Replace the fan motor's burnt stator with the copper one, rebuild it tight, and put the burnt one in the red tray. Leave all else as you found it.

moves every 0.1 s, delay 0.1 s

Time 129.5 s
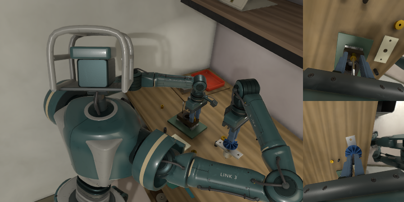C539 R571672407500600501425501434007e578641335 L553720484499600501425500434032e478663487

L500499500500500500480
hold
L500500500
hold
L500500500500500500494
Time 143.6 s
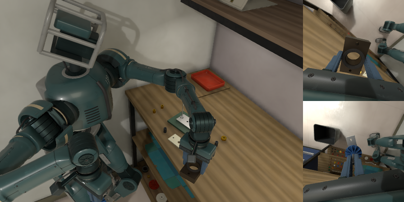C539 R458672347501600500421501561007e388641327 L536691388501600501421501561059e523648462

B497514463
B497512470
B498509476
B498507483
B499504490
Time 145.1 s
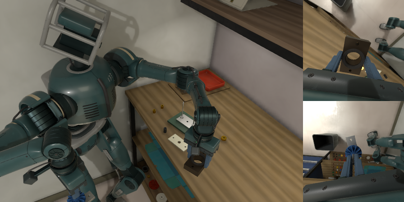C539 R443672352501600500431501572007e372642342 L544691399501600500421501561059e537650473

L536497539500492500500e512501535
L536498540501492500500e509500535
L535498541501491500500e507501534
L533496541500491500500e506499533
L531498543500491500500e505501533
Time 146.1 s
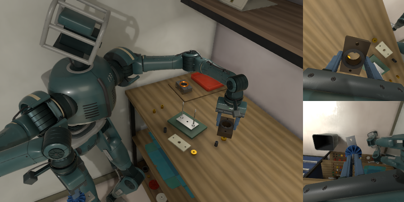C539 R443672352501600500431501572007e372641342 L579691444500600500405500532059e545651510

L519497549500491500500e496500531
L518497549500491500500e494499531
L516498550500491500500
L515497551500491500500
L514497552501491500500
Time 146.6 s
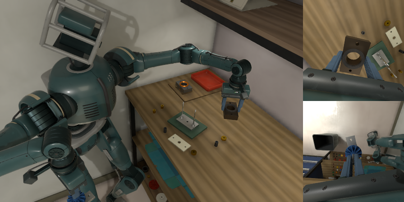C539 R443672352501600500431501572007e372641342 L590691471500600500401500515059e542652528

L513498552501491500500
L511499552500490500500
L509500552500490500500
L507500553500491500500
L505501552500492499500
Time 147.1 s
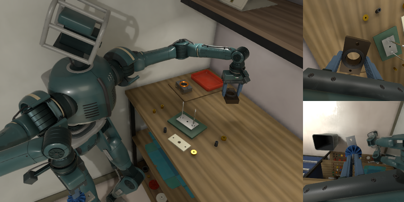C539 R443672352501600500431501572007e372641342 L596692500500600501400500497059e536653542

L502501553500491499500
L500502553500491500500
L497503553500491500500
L495503552501492500500
L494504552501492500500
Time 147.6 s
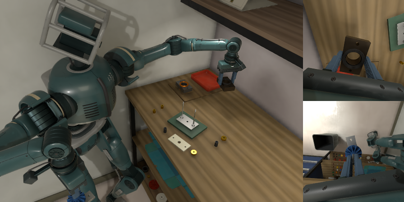C539 R443672352501600500431501572007e372641342 L597695529500600500402500481059e528654555

L493504552500492500500
L491505552500491500500
L491505552500491500500
L491505552500492500500
L491504552500492500500
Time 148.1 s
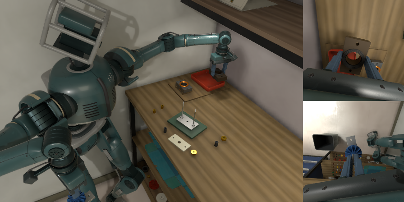C539 R443672352501600500431501572007e372641342 L594698554500600500406500467059e519654564

L491505551500492500500
L492507550501492500500
L493514541501493500500
L495521529501495500500
L497522516
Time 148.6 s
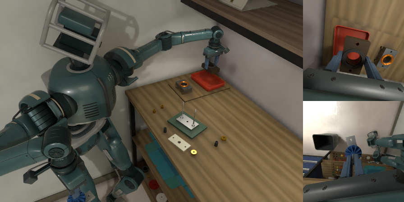C539 R443672352501600500431501572007e372641342 L589705584499600500412499452059e516654567

L499517506500499500500
L499508501
hold
hold
hold
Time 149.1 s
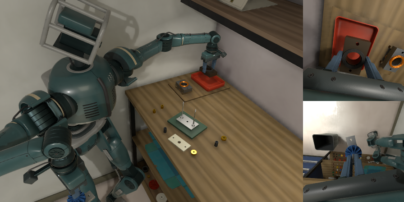C539 R443672352501600500431501572007e372641342 L588713588499600500413500450059e516655566

hold
hold
L500497499
L501497498
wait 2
L499497500
hold
L499501500
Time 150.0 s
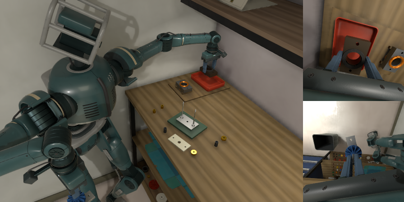C539 R443672352501600500431501572007e372641342 L588713588499600500413500450059e517655566

L500510501
L501518502
L501524502500501500500
L500523502
L500518502
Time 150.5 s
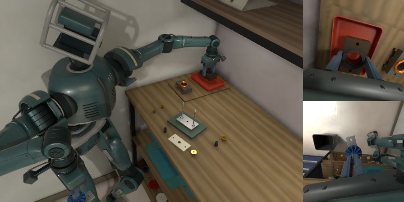C539 R443672352501600500431501572007e372641342 L589721588499600500413499451059e518657565

L500513501
L500509500
L500505500
hold
L500502500500500500517
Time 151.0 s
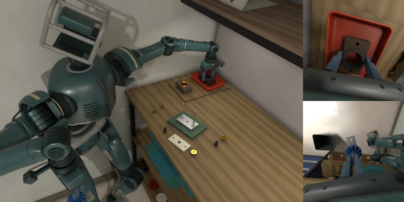C539 R443672352501600500431501572007e372641342 L589729589500600500413500451059e520659563

hold
hold
L499501500
hold
hold
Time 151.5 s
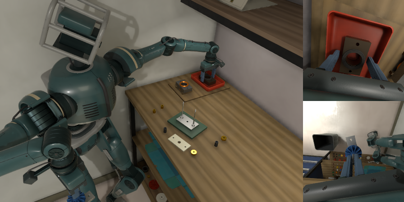C539 R443672352501600500431501572007e372641342 L589729589500600500413500451076e520659563

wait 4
L501500500
hold
hold
L500501501
hold
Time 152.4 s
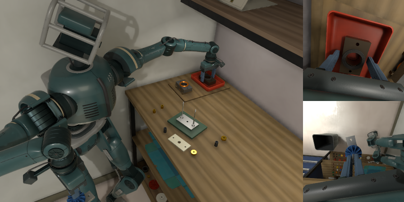C539 R443672352501600500431501572007e372641342 L589729589500600500413500451076e521659562

L500499500
L500490500
L500480500
L499468501
L500460499
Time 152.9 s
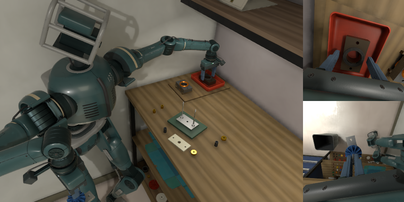C539 R443672352501600500431501572007e372641342 L589725589500600500413500451076e520658563

L503459492500501500500
L506463483500503500500
L511472470500508500500
L515481458500512500500
L517487451500513501500
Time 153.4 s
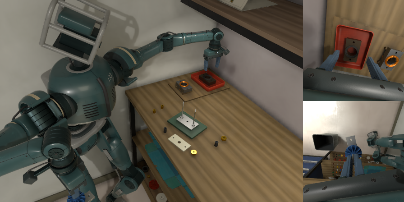C539 R443672352501600500431501572007e372641342 L592706582500600500410500456076e518655564

L517490450500513501500
L516492449500514500500
L515492448500515500500
L514493448500513500500e516498482
L513494447500512500500e516497480
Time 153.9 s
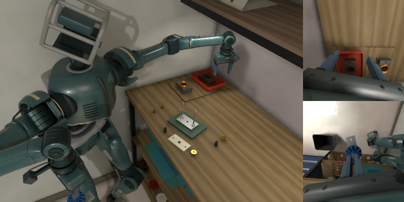C539 R443672352501600500431501572007e372641342 L601700555500600501402500481076e526655556

L512496447500512500500e515499480
L510497447500512500500e516500477
L507497447499512500500e515500477
L505498446499512500500e514500476
L503499446500512500500e514500475
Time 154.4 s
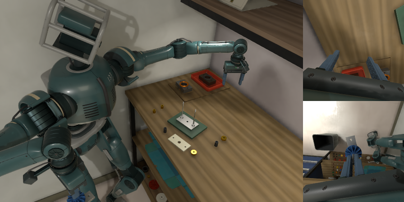C539 R443672352501600500431501572007e372641342 L607697526500600501400500503076e535655544

L502499446500512500500e512500474
L500499446500513500500e511500473
L499499446500514500500e510500472
L498499446500514500500e509499469
L497499447500514500500e508499467
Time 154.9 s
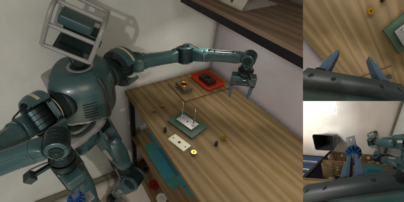C539 R443672352501600500431501572007e372641342 L607697496500600501404500527076e541655529

L496499448499513500500e506498467
L496499452499512500500e505498468
L497499464500509500500e502498475
L497499476500506500500
L499500489
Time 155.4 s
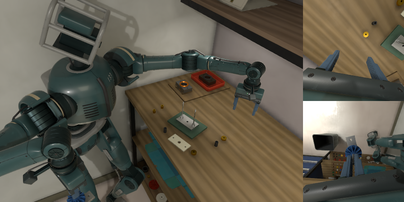C539 R443672352501600500431501572007e372641342 L606696470500600501413500548076e545653512

hold
hold
hold
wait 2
B501499504
B503495513
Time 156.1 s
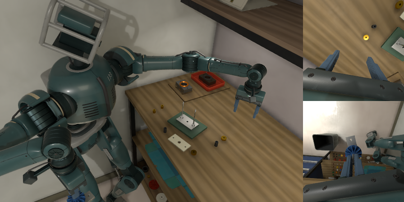C539 R443672352501600500431501572007e372641342 L606696467500600501414500550076e545653510

B506492525
B509488535
B511485544
B513483552
B515481559
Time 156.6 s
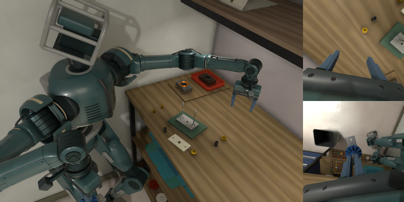C539 R455672348501600500424501565007e385641331 L605696480500600501409500541076e540653516

B517478565
B518476571
B519476575
B520475578
B521474580
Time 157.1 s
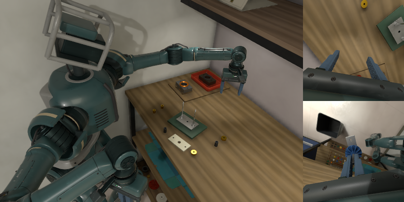C539 R485672345501600501410501543007e421641311 L597696510500600501401500517076e525653529

B521474581
B521475579
B520475577
B519476573
B517478568
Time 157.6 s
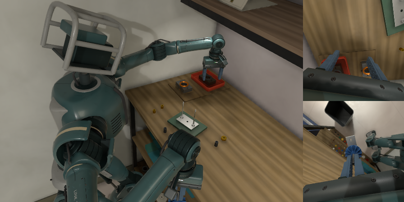C539 R518672350501600501402501518007e470641300 L581696539500600501401500490076e505653538

B516480562
B514482556
B512484548
B509487539
B507490529
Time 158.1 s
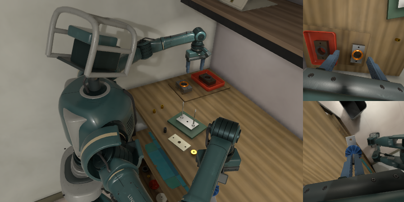C539 R546672362501600501400501492007e508641301 L559696561499600501406500465076e488653541

B505494519
B502497509
hold
hold
hold
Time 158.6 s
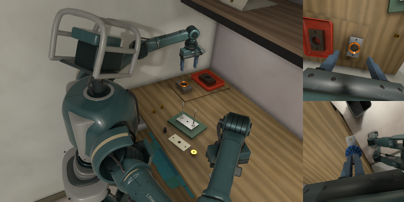C539 R552672367501600501401501486007e518641303 L553696566499600501409500459076e483653542

hold
L499507501
L497514502
L496524504
L495531505500499500500
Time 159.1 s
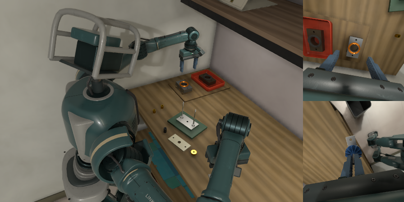C539 R552672366501600501401501486007e518641303 L553698566499600501409500459076e482655542

L494535505
L494533505
L496525504
L498516502
L499507501
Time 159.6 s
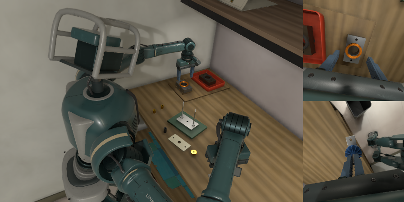C539 R552672366501600501401501486007e518641303 L550715569499600501409499458076e479662543

L499502501500499500500
hold
hold
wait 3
L499500499
hold
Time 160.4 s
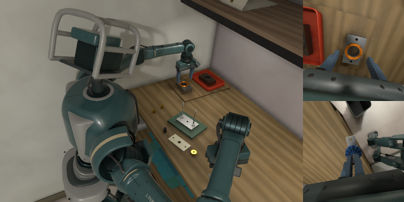C539 R552672366501600501401501486007e518641303 L549717569499600501409499458076e479663543

hold
hold
L500506501
L500512501
L500519500
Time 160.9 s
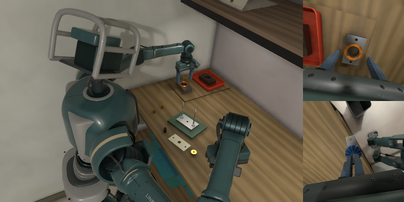C539 R552672366501600501401501486007e518641303 L549719569499600501409499458076e479664543

L501522500
L500520500
L500513500
L500507500
hold
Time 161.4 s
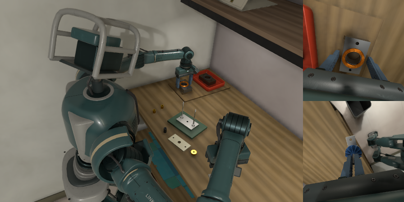C539 R552672366501600501401501486007e518641303 L549728569499600500409499458076e479668542

hold
L500500501500501499477
hold
L499500500500500500500
hold
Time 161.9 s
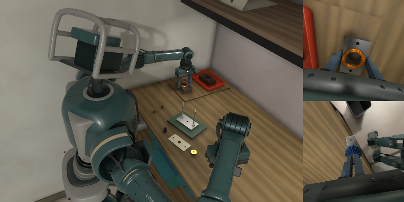C539 R552672366501600501401501486007e518641303 L549728569500600501409500458060e479668542

L500500500
hold
hold
L500500500500500500490
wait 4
L500490500
L500479500
L501463500e498482504
L500452499e499479504
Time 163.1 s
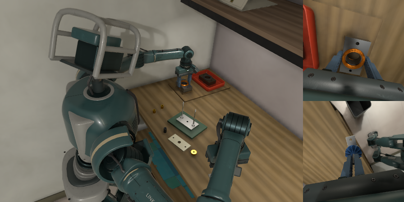C539 R552672367501600501401501486007e518641303 L549725569499600500409500458059e479667543

L500449499e501477503
L499451499
L499453494
L499457486
L499467472500497500500
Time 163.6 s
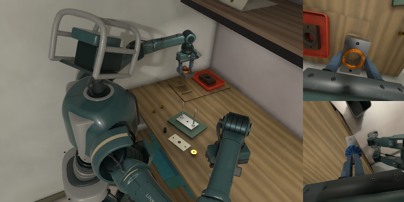C539 R552672367501600501401501486007e518641303 L549701568500600500409500458059e478656544

L498479460500495500500
L497490451500494500500
L497496447500494500500
L497498444499494500500e499501501
L498498443499494500500
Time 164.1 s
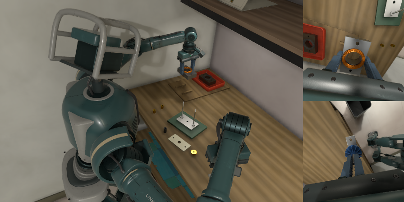C539 R552672367501600501401501486007e518641303 L548692550500600501413501451059e475655546

L497498444500494500500
L498498444500494500500
L498498444499494500500
L497498443499495500500e516493491
L497498445499495500500e517490490
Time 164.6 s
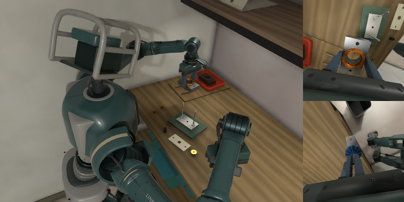C539 R552672366501600501401501486007e518641303 L547691520500600502419501442059e480656543

L497499448499495500500e519495488
L498504458500495500500e517502488
L499509471500497500500e512504491
L499513485e505507496
L500514494e501507499
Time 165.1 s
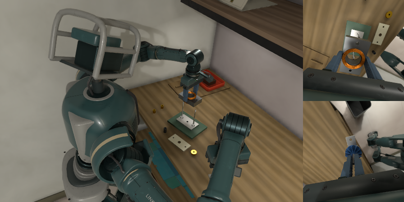C539 R552672366501600501401501486007e518641303 L546694493500600502425501434059e488655538

L500509499e500505500
Le500501500
hold
hold
hold
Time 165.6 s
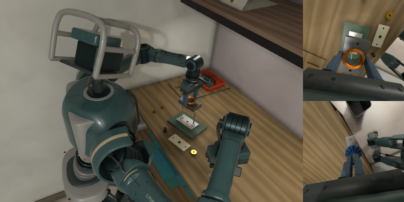C539 R552672366501600501401501486007e518641303 L546699491500600501425501434059e489657537

L499500501
L499502501
L499503501
L500503500
L500503500
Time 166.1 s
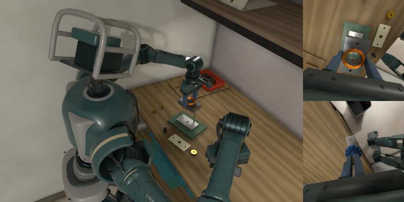C539 R552672366501600501401501486007e518641303 L546701492500600501425501434059e488658538

L500504499
L499503499
L499503500
L500503500
L500503500
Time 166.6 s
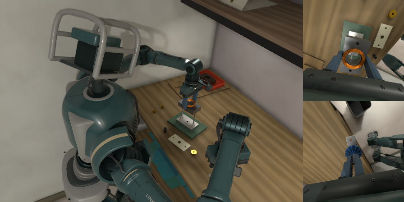C539 R552672366501600501401501486007e518641303 L546704492500600501425501434059e488660538

hold
hold
hold
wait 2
L500505500
L500514500
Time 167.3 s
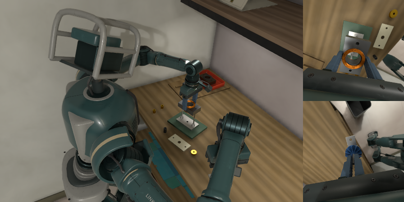C539 R552672366501600501401501486007e518641303 L546705492500600501425501434059e488660538

L499521500
L499522500
L499523500e498508500
L500523500e499508499
L500519500e499508499
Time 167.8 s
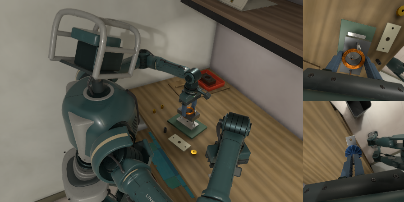C539 R552672366501600501401501486007e518641303 L546717492500600501425501434059e487665538

L500513499e500505499
L500508499
L500505500
L500502500
L499503500500499500517
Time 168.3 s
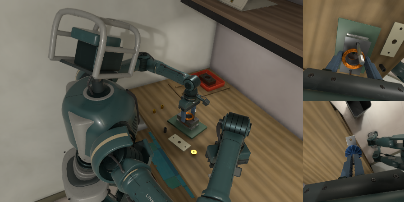C539 R552672366501600501401501486007e518641303 L546725492500600501425501434059e487669537

hold
hold
hold
hold
hold
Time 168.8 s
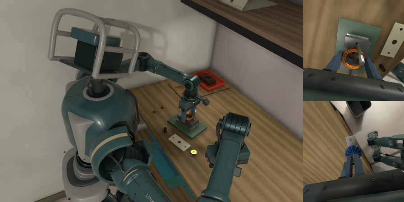C539 R552672366501600501401501486007e518641303 L546725492500600501425501434061e487669537

hold
hold
hold
hold
L500491500
L500482500
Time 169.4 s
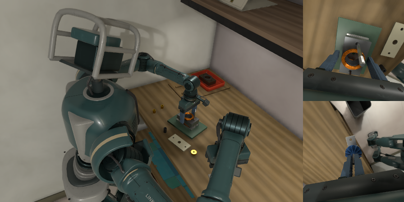C539 R552672366501600501401501486007e518641303 L546726492500600501425501434076e487669537

L500471500
L500463500
L500459500
L500460500500501500500
L502465501500502500500
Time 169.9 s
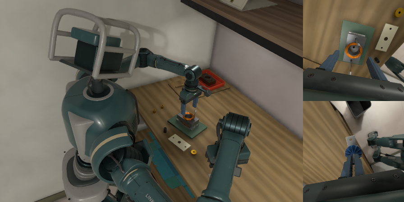C539 R552672366501600501401501486007e518641303 L546709492500600501425501434076e487662538

L505472502500504500460e504485498
L508483503500512501460e506488496
L510492504500521501460e504493497
L514497506500528500500
L518498507500530499500
